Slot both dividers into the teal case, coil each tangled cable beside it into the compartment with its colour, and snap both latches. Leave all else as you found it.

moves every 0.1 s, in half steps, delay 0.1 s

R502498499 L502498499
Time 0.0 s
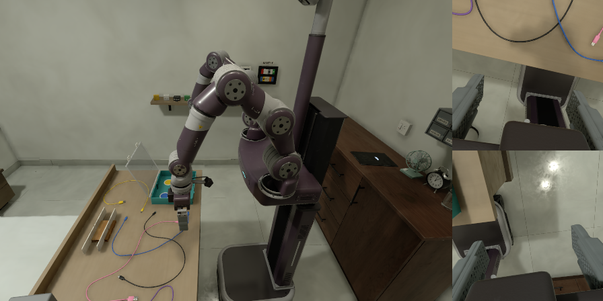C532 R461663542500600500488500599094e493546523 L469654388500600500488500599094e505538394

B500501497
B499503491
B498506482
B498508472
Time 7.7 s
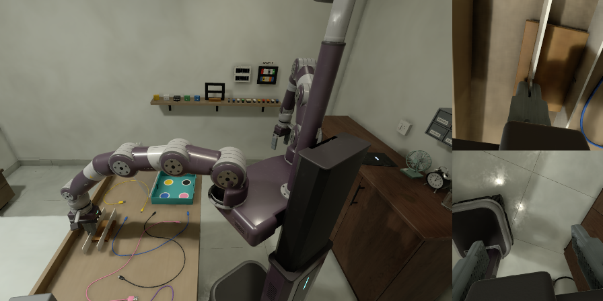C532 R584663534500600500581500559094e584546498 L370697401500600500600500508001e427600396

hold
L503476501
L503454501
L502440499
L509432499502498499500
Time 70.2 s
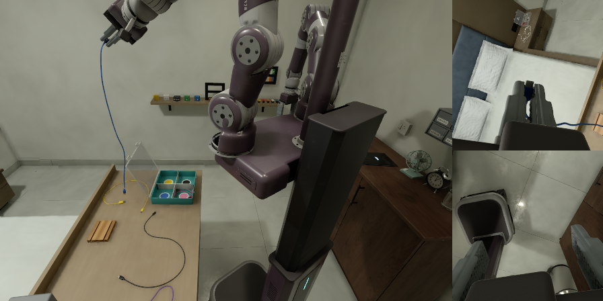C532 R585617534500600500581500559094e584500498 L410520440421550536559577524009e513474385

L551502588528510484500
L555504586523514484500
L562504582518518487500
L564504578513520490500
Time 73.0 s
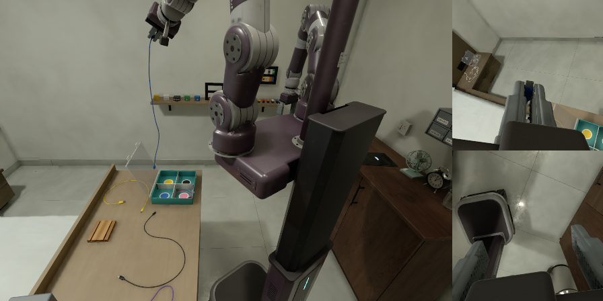C532 R585617535500600500581500559094e584500498 L433520476441549565578556529009e509474386

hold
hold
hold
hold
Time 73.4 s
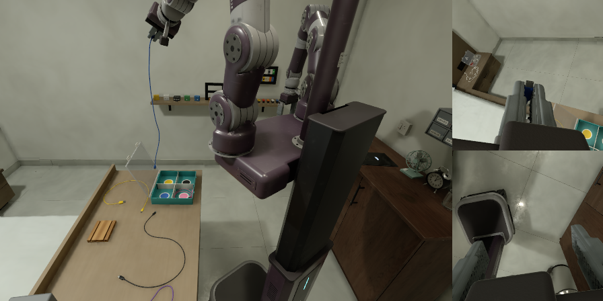C532 R585617535500600500581500559094e584500498 L433520476441549565578556529009e509474386

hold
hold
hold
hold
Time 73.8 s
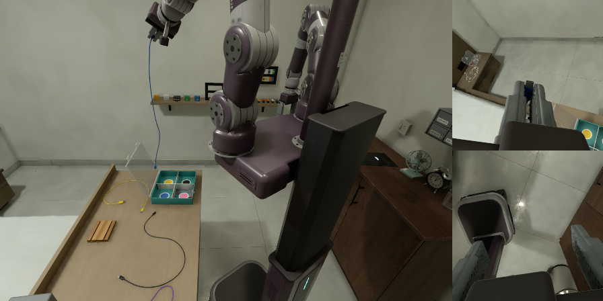C532 R585617535500600500581500559094e584500498 L433520476441549565578556529009e509474386

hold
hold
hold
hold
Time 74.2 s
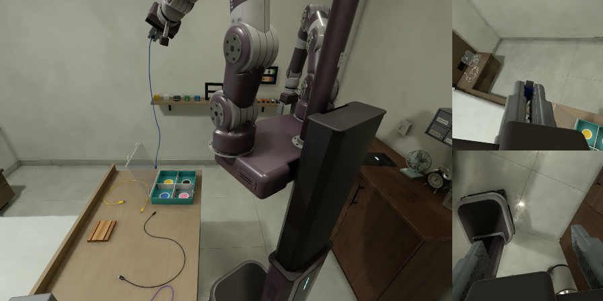C532 R585617535500600500581500559094e584500498 L433520476441549565578556529009e509474386

L493526500495498496500
L487558501489498493500
Re499500498 L483582503484498488500e467494542
L483594503482498485500
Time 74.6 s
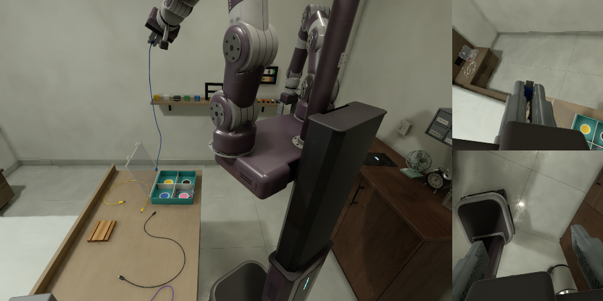C532 R585617534500600500581500559094e584500498 L432526476442553562579555527009e506474389

L488598500482498485500
L500600496480500486500
L520590495480506489500
L543584498479514492500
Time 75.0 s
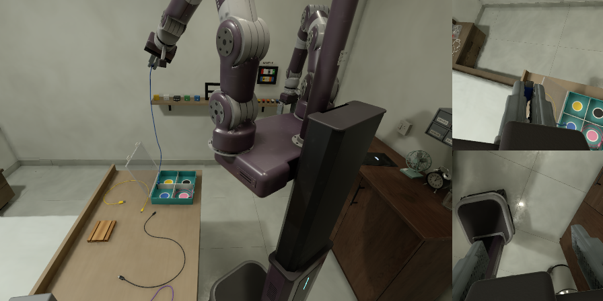C532 R584617535500600500581500559094e584500498 L429547477448567553585549521009e498475399

L567564500480524498500
L585550499479534500500
L593544492479538503500
L591546486479538503500
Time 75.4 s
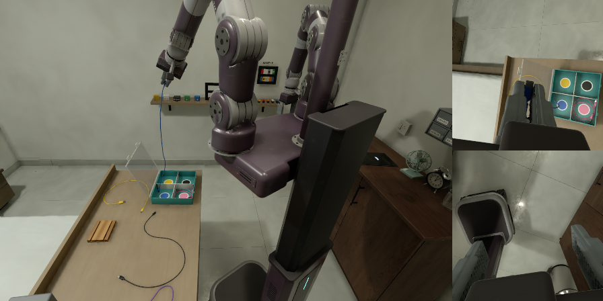C532 R585617535500600500581500559094e584500498 L445564477460578549587548494009e498476403

L585552471477538504500
L571558454474538506500
L536564439471532505500
L499566431469524506500
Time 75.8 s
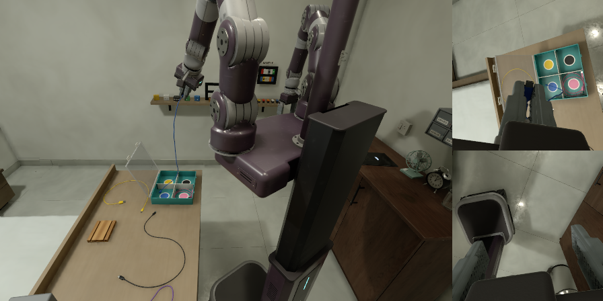C532 R585617535500600500581500559094e584500498 L460574472469584544581548465009e500477402

L463566441469518506500
L440564456472514507500
L428562480475516508500
L424558500479518508500
